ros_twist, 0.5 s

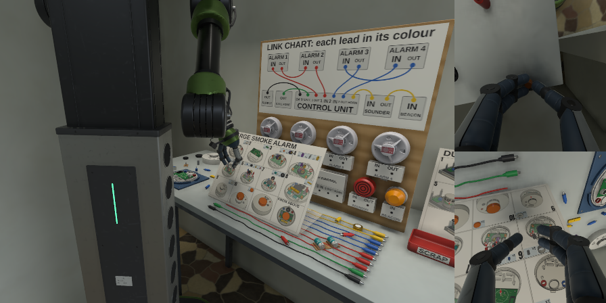R 202 -281 164, 32 -6 -95, 67 72 18, 23, tips 0 -21 145, 12 20 146, -12 20 146. L 548 251 23, 1 -3 -100, -50 87 -3, 3, tips 0 11 146, 12 -10 147, -12 -9 147. Base. Camera -735 -308 474, 96 4 -27, 5 -100 1

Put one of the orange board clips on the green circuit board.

right_twist: {linear: {x: -0.001, y: 0.000, z: 0.000}, angular: {x: 0.00, y: 0.00, z: 0.00}}
right_gripper: {position: 0.024}
right_thumb: {thumb_x: 0.000, thumb_y: 0.000, thumb_z: 0.000}
right_index: {index_x: 0.000, index_y: 0.000, index_z: 0.000}
right_middle: {middle_x: 0.000, middle_y: 0.000, middle_z: 0.000}
left_twist: {linear: {x: 0.000, y: -0.001, z: 0.043}, angular: {x: 0.00, y: 0.00, z: 0.00}}
left_gripper: {position: 0.000}
left_thumb: {thumb_x: 0.000, thumb_y: 0.000, thumb_z: 0.000}
left_index: {index_x: 0.000, index_y: 0.000, index_z: 0.000}
left_middle: {middle_x: 0.000, middle_y: 0.000, middle_z: 0.000}
cmd_vel: {linear: {x: 0.000, y: 0.000}, angular: {z: 0.000}}
